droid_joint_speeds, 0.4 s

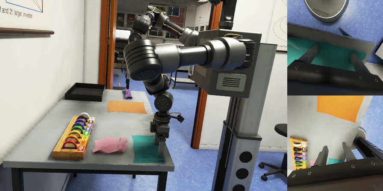R joints 118 24 -113 117 -68 18 58, 468 -169 242, 0 1 -100, -84 -54 -1, 44. L joints 86 28 -126 135 -64 -28 18, 316 223 14, 0 0 -100, -10 99 0, 95. Torso joints 800. Base. Camera 406 1113 464, -1 -97 -25, -100 -1 9

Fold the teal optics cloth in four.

[0.00, 0.00, 0.00, 0.00, 0.00, 0.00, 0.00, 0.60, 0.00, 0.26, -0.03, 0.03, 0.03, -0.03, -0.24, 0.14, 0.000, 0.000, 0.000, 0.000]
